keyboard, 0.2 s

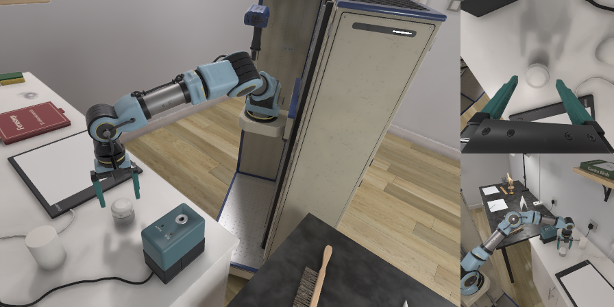R -257 587 532, 0 100 -1, -91 0 -42, 80. Camera 671, 5 60 80, 100 -9 0

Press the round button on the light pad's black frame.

> r4 e20
